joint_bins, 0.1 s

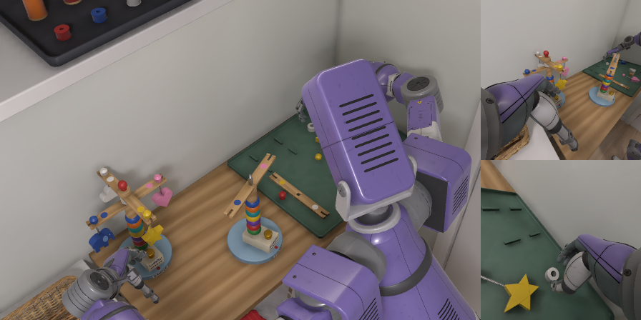R joints 104 69 -105 60 124 -37 -41, 550 -507 44, 0 0 -100, 97 26 0, 41, tips 15 19 124, 24 74 126, 6 75 125, -10 40 66. L joints 99 86 -64 98 127 -73 -9, 423 323 267, -25 -43 -87, -87 50 0, 96, tips 15 12 123, 21 -106 124, 4 -106 125, -13 -107 122. Torso joints 460. Base. Camera -219 681 1344, 47 -50 -72, -77 -63 -6

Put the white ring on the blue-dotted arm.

123 126 132 125 129 129 125 108 128 128 128 128 128 128 128 128 128 128 128 128 128 128 128 128 128 128 128 255 128 128 128 128 128 128 128 128 128 128 128 128 128 128 128 128
